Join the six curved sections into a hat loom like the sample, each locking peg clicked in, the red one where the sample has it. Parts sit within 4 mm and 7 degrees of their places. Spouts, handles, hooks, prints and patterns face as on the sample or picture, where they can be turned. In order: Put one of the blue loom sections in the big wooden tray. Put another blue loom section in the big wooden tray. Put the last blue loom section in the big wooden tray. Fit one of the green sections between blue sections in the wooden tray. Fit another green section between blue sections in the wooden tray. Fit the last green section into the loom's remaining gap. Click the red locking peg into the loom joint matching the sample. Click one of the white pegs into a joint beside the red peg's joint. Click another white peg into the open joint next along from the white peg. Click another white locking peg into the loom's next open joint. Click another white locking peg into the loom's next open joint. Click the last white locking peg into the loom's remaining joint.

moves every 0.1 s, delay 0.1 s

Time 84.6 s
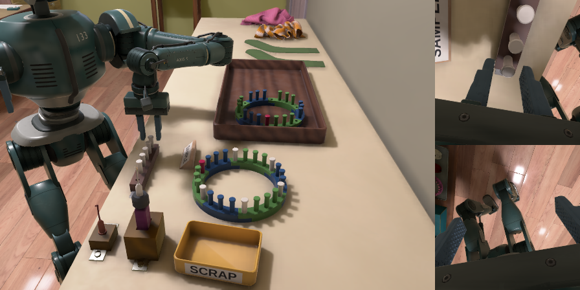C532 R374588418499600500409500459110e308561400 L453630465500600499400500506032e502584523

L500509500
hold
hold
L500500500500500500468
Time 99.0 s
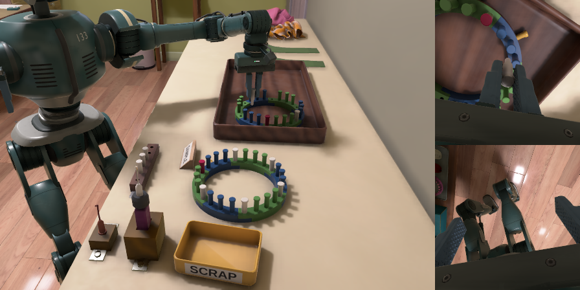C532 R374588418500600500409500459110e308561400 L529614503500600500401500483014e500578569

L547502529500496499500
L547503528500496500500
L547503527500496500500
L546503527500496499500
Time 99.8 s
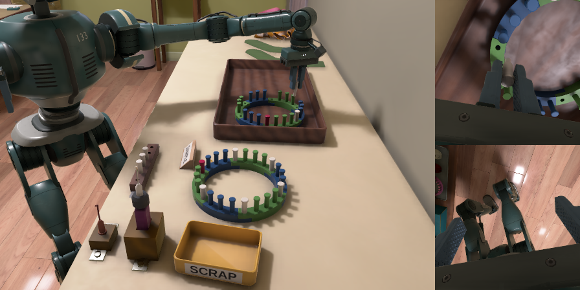C532 R374588418500600500409500459110e308561400 L566617526500600500404500472014e502577563

L505523501500500499500
L501519499
L500511499
hold
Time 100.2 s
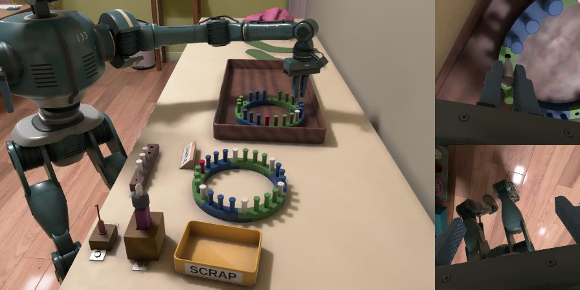C532 R374588418499600500409500459110e308561400 L568626527500600500404501472014e502580562

hold
hold
L500501499
L500503499
L501504499
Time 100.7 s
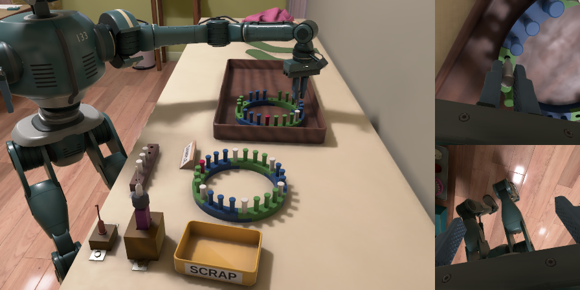C532 R374588418499600500409500459110e308561400 L568627526501600500404501472014e502580562

L501505500
L500505500
L499503500
L499502499
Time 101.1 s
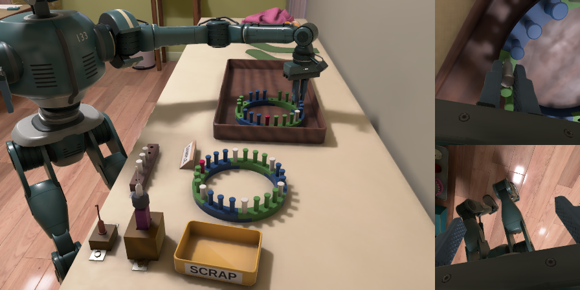C532 R374588418499600500409500459110e308561400 L569629526501600500404501472014e502581561

L499502499
L500503500e499497503
L500505500
L500506500
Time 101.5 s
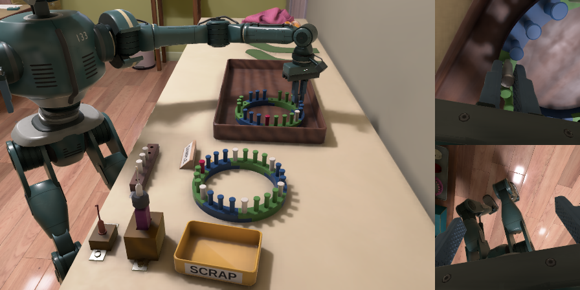C532 R374588418500600500409500459110e308561400 L568629526501600500404501472014e502581562

L500506500500500500500
hold
hold
L501508500
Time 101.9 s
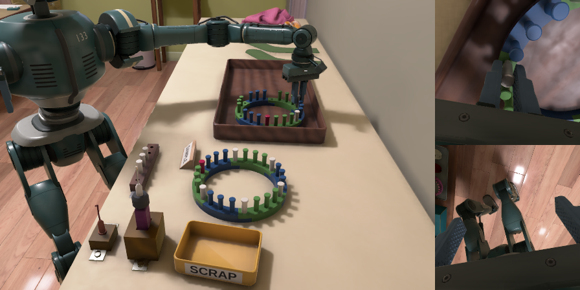C532 R374588418500600500409500459110e308561400 L568630526501600500404501472014e502581562

L501513500
L501515500
L501517501
L500517502
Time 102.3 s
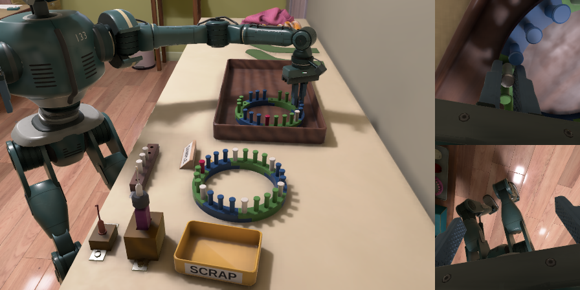C532 R374588418500600500409500459110e308561400 L568632525502600499404501472014e502581562

L500513502
L501507502
L501501502
L501500501
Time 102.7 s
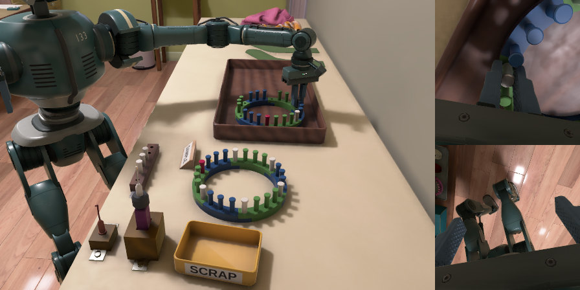C532 R374588418500600500409500459110e308561400 L568632526501600499404501472014e502582562

hold
hold
hold
L500500501500500500518
hold
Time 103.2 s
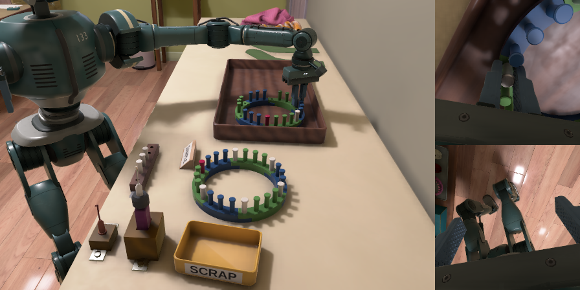C532 R374588418499600500409500459110e308561400 L568632526501600500404501472014e502581562

L500500500
hold
L500499500
L500491500
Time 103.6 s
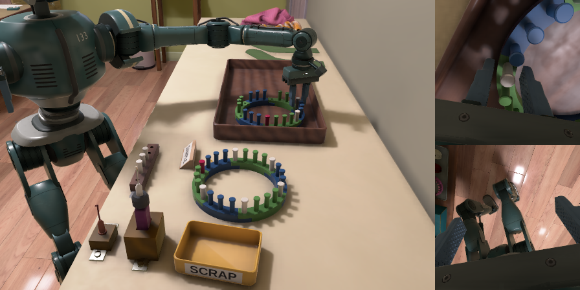C532 R374588418499600500409500459110e308561400 L568632526501600500404501472032e502581562

L499481499
L496468497
L489462493
L475472484500502500500
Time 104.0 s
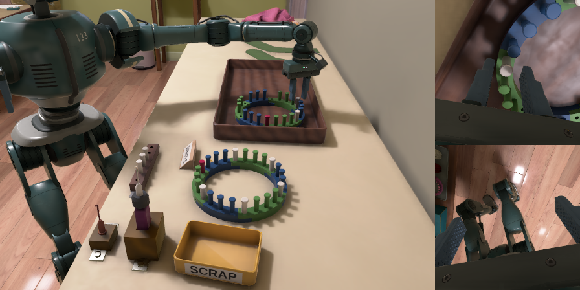C532 R374588418499600500409500459110e308561400 L568625525501600500404501472032e502579562

L461488475500504500500
L453498470500504501500
L451500469500504501500e496500511
L451500468500504501500e497498507
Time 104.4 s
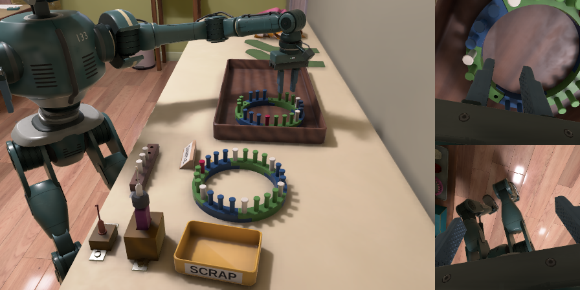C532 R374588418499600500409500459110e308561400 L553617516501600500403501476032e500579568

L451500468500504501500
L451501468500504501500
L451502468500505501500
L452502468500505501500
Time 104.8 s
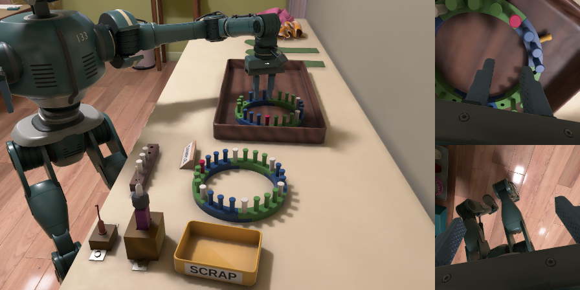C532 R374588418499600500409500459110e308561400 L533617503501600500402501481032e500578570

L452502468500504501500
L452502468499504501500
L452502468499504501500e505497478
L452503469500504500500
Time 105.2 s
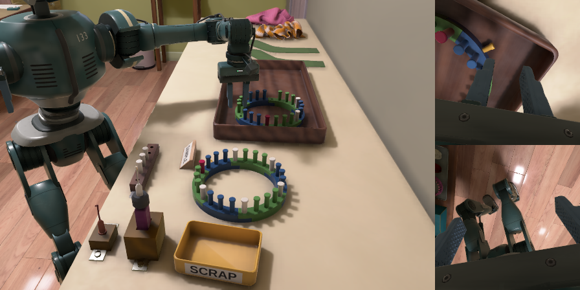C532 R374588418499600500409500459110e308561400 L512617490501600500401501488032e501579564

L452503469500504500500
L452503469500505501500
L452503469500505501500
L452504469500504501500
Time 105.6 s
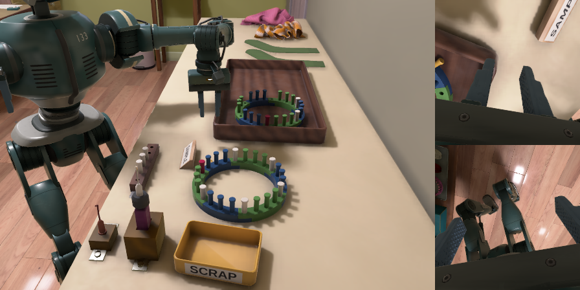C532 R374588418499600500409500459110e308561400 L492619477501600500400501494032e504578551

L452504469500504501500
L453504469499504500500e496497455
L453504469499504500500
L455504470500504500500
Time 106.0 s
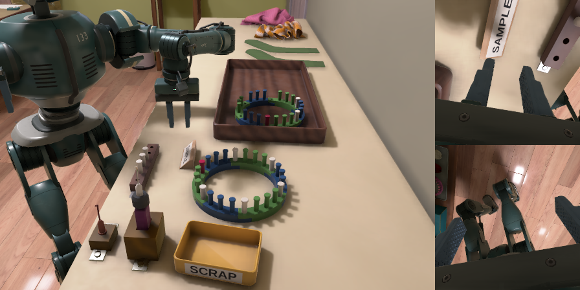C532 R374588418499600500409500459110e308561400 L471620464500600500400500500032e503579532

L459505473500504501500
L470505480
L481506488
L491505495500501500500
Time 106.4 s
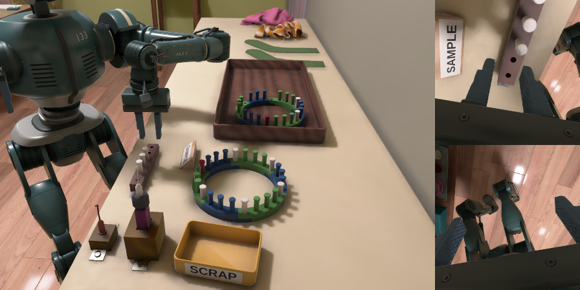C532 R374588418499600500409500459110e308561400 L454622454500600500400500505032e499579514

hold
hold
hold
hold
L500505496
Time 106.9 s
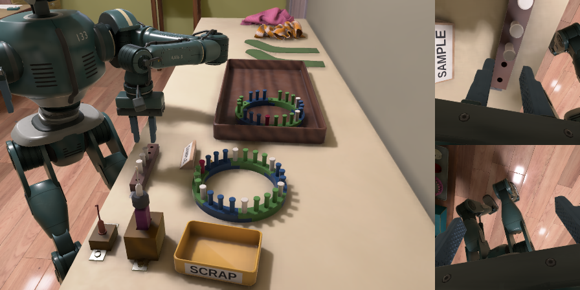C532 R374588418499600500409500459110e308561400 L452623452500600500400500506032e498579512

L500510492
L500515492
L500517495
L500517497
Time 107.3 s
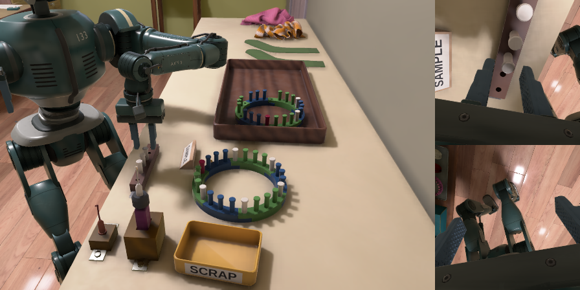C532 R374588418499600500409500459110e307561400 L452628450500600500400500506032e497581510

L500514499
L500509500
hold
hold
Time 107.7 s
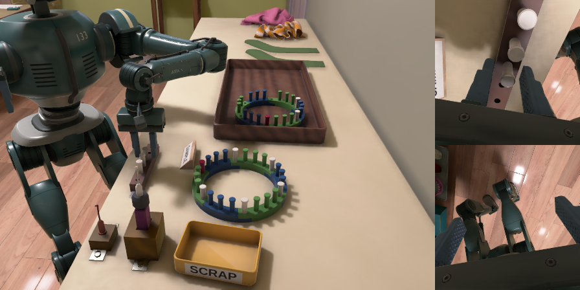C532 R374588418499600500409500459110e307561400 L452633449500600500400500506032e497584510

L500500500499500500468
hold
hold
hold
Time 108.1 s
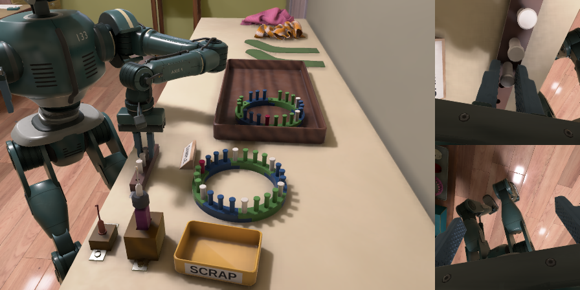C532 R374588418499600500409500459110e307561400 L452633449500600499400500506015e497584510

hold
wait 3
L500491500
L500482500
L500473500e500483498
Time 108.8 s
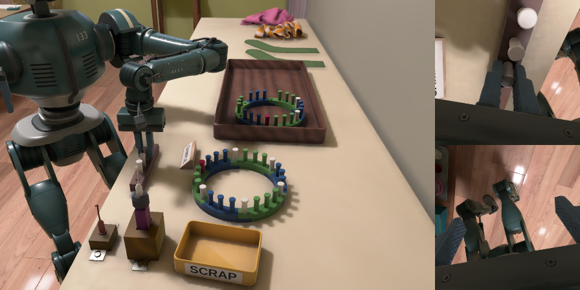C532 R374588418499600500409500459110e307561400 L452632449500600499400500506014e497584510

L501468502501499500500
L510465510501495500500
L520469520500491501500
L531480530500487501500
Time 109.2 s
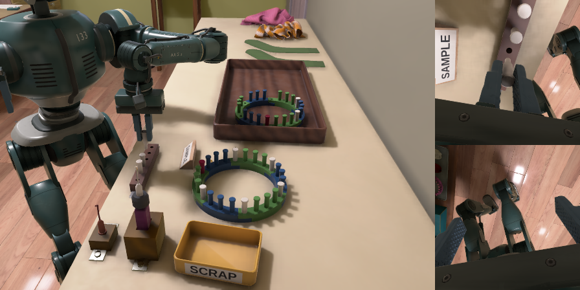C532 R374588418499600500409500459110e308561400 L453619451500600500400500503014e498577511

L537492537500485500500
L539498539500484500500
L540500539501483500500
L540499539501483500500
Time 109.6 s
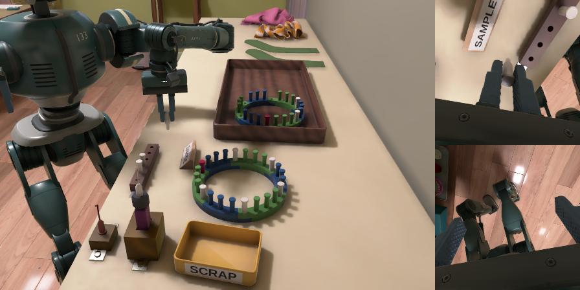C532 R374588418500600500409500459110e307561400 L468614465499600499402499482014e503576531

L540499539501483499500e500500552
L539499539500483499500e496498552
L539499539500483500500
L539500539501483500500
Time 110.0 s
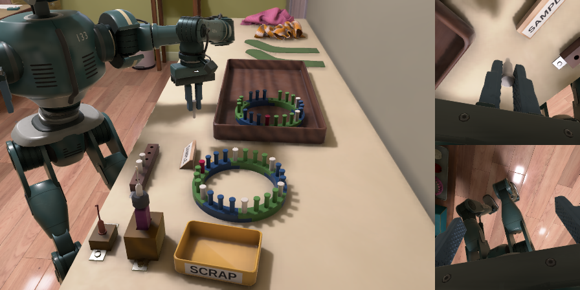C532 R374588418499600500409500459110e308561400 L485613481500600499409500458014e504576553

L540500539501483500500
L540500539500483500500
L540501539500483500500
L540502539501483500500
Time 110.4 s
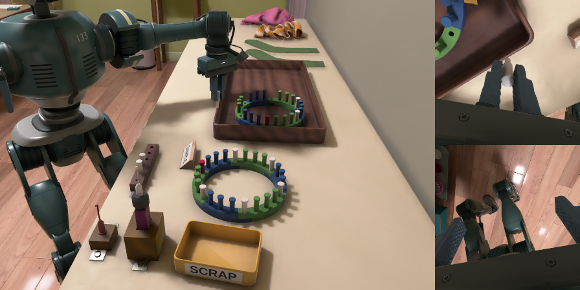C532 R374588418500600500409500459110e308561400 L502613498499600499422499437014e499578571

L539501539501483499500
L539501539500483499500
L539502539500483500500
L540503539500483500500
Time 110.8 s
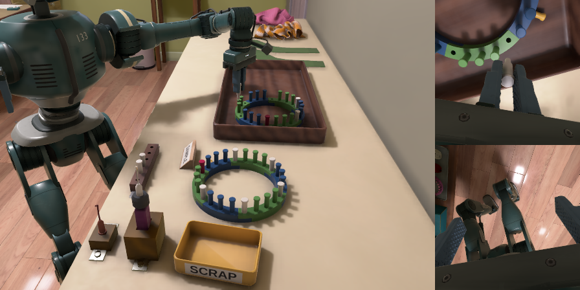C532 R374588418500600500409500459110e308561400 L519614514500600499441499420014e493579583

L540503539501483499500
L539503539501484499500
L538503538500484500500
L535504534500485500500
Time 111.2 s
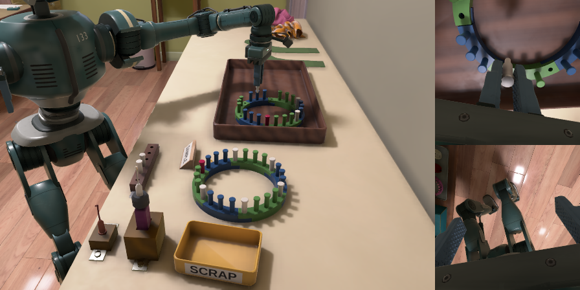C532 R374588418500600500409500459110e308561400 L536615531500600500462500407014e490579588

L530507528500487499500
L520514518500492499500
L510521509500496499500
L503523503
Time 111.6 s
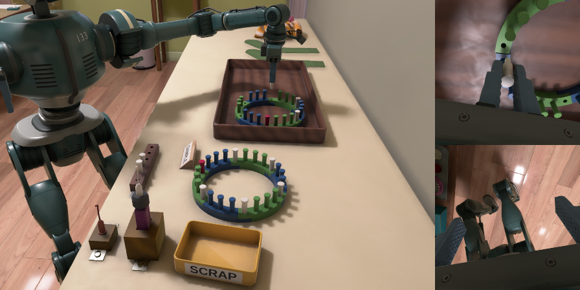C532 R374588418500600500409500459110e308561400 L549618543500600499480499402014e490579588

L501520501
L500512500
L500503499500500500500
hold
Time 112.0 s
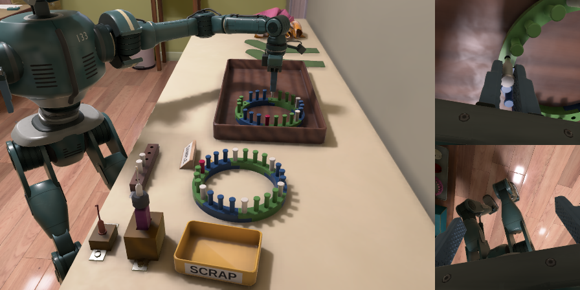C532 R374588418499600500409500459110e308561400 L550627544500600499481499402014e489579589

hold
L500501500
L500502500
L500504500501500500500
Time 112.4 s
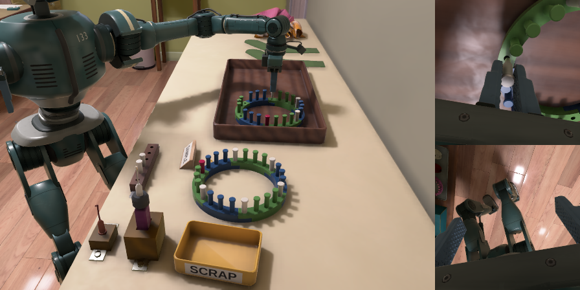C532 R374588418499600500409500459110e308561400 L550627544500600499481499402014e489579589

L500505500
L500505500
L499504500
L499502499
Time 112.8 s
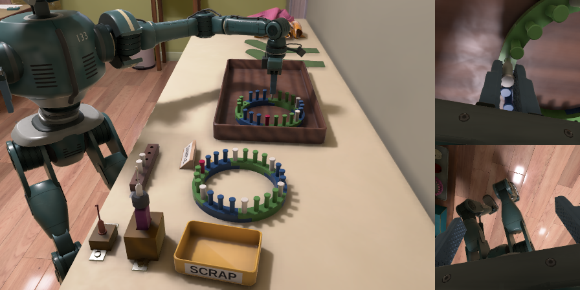C532 R374588418499600500409500459110e308561400 L550629544500600500481500402014e489580589

L499502499
L500502499
L500504500
L500506500
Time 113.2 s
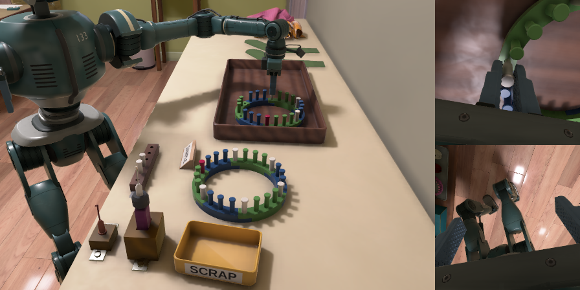C532 R374588418500600500409500459110e308561400 L549629543500600500481500402014e489580589

L500506500
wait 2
L500503500
hold
L500506500
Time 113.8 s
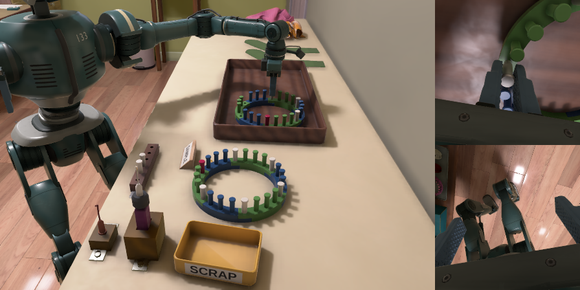C532 R374588418500600500409500459110e308561400 L549630543501600500481500402014e489580589

L500511500
L500514500
L500516500
L500517500
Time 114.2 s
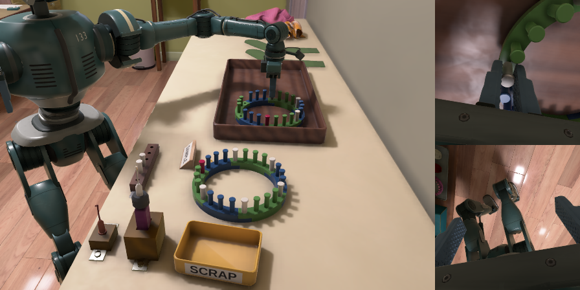C532 R374588418500600500409500459110e308561400 L549632543501600500481500402014e489580589

hold
L500508501
L501502501501500501500
L501500501
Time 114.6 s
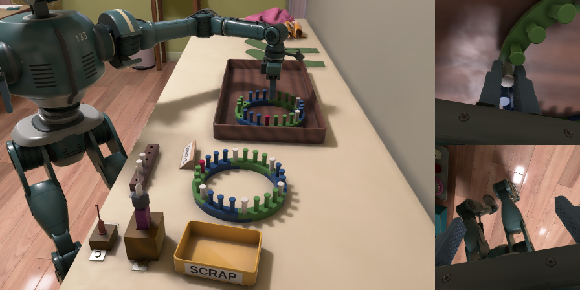C532 R374588418500600500409500459110e308561400 L549633543501600500481500402014e489580589

hold
hold
hold
L500500500500500500518
hold
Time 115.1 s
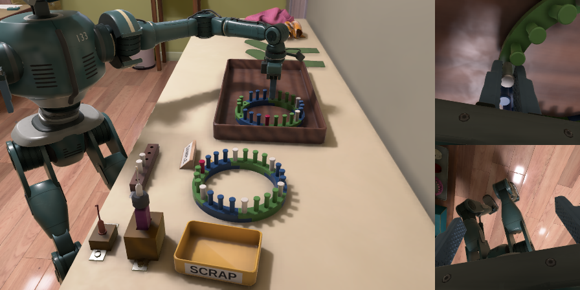C532 R374588418499600500409500459110e308561400 L549633543500600500481500402014e489580589

hold
hold
L500497500
L500489500
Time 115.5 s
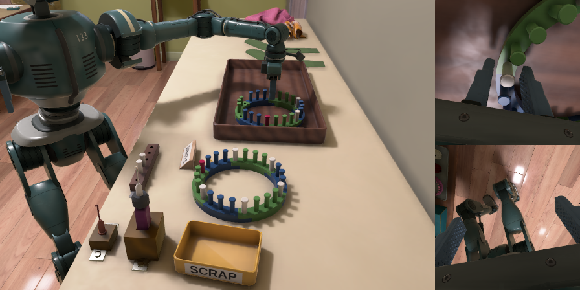C532 R374588418499600500409500459110e308561400 L549633543500600500481500402032e489580589

L499478499
L496466495500502500500
L488463488500505500500
L476475475500510500500
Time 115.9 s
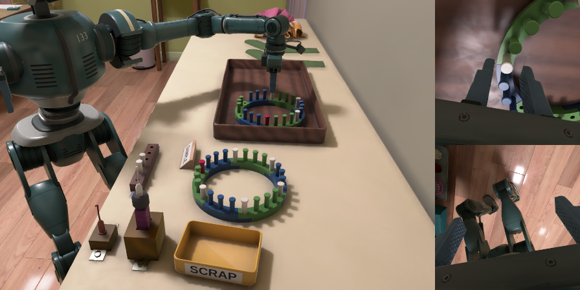C532 R374588418499600500409500459110e308561400 L549624543501600500480500402032e489579589

L465490464500515500500
L460498459500517501500
L460500458500517501500
L460501458500517501500e507499489
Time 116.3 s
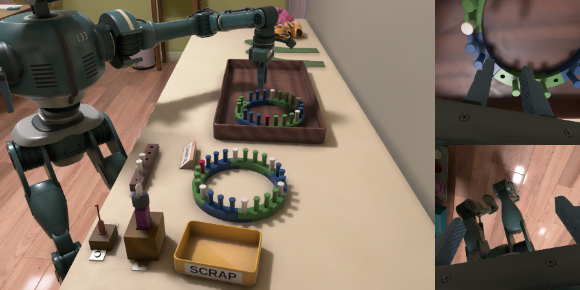C532 R374588418499600500409500459110e308561400 L536617529501600500462500408032e490579588

Re499498501 L459501459500518500500e509497486
L459501459500518500500e511498482
L460500458500517500500e512499477
L460501458500517501500
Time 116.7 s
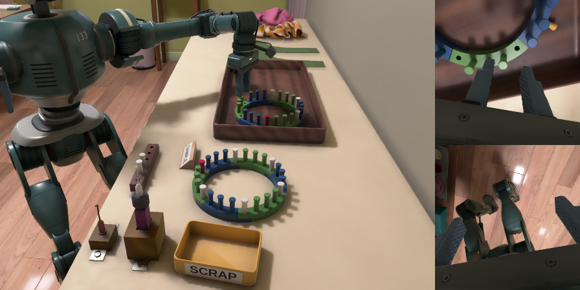C532 R374588418499600500409500459110e307561400 L518617512501600500439501420032e494579582

L460501458499517501500
L460502459499517501500
L460502459500517501500
L460503459500517501500
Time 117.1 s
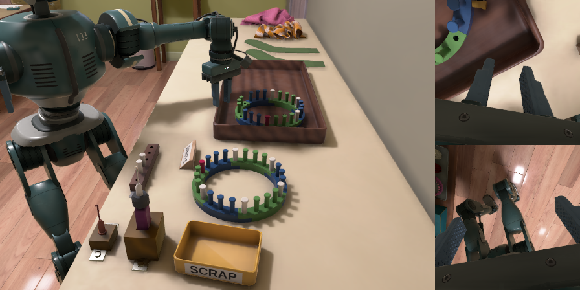C532 R374588418499600500409500459110e307560400 L501617495501600500422500438032e500578569

L460503458500517500500e510499454
L460503458500517500500e507497451
L460503459500517500500
L460504459500517501500
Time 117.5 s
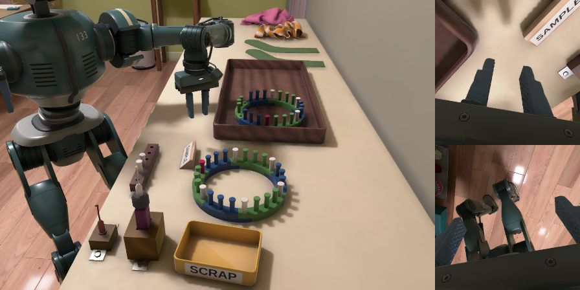C532 R374588418499600500409500459110e307560400 L484619477501600500409501460032e504578548

L460504459499517501500
L460504459499517500500
L461504459499517500500
L463504461500516500500e484499450
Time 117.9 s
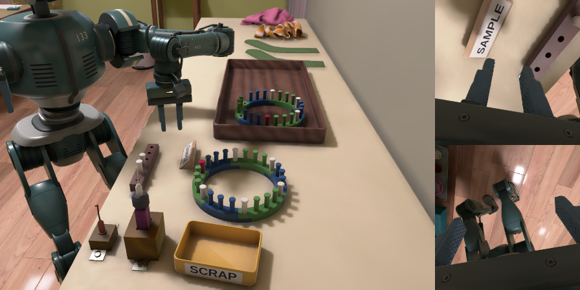C532 R374588418499600500409500459110e307560400 L466620460500600500401500484032e502579525

L468504467500514500500e484497459
L477505476499510500500
L486506486499506501500
L494504494
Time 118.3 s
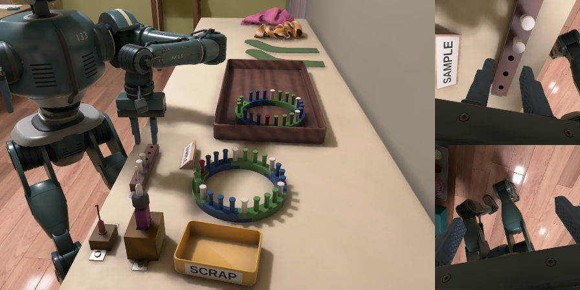C532 R374588418499600500409500459110e307560400 L453622446501600500400501504032e496578507

hold
hold
L501506497
L500511493
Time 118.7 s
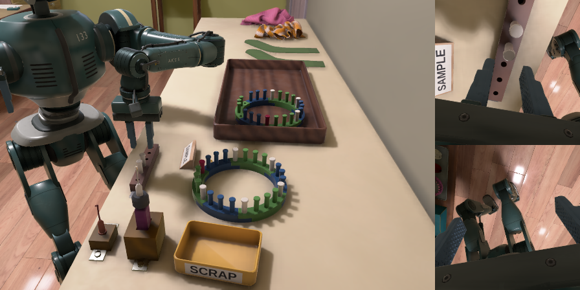C532 R374588418499600500409500459110e307560400 L451623445500600500400500506032e495579506

L500516493
L500517494
L500517497
L500515499
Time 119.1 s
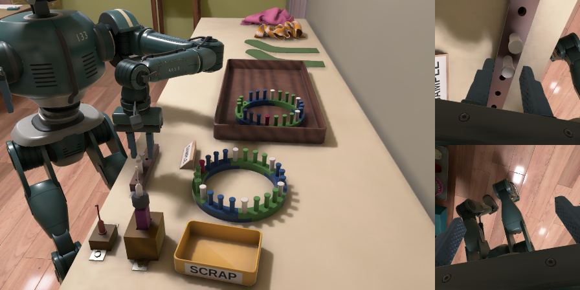C532 R374588418499600500409500459110e307560400 L451630442500600500400500506032e494582504

L500509500
hold
hold
L500500500500500499468
hold
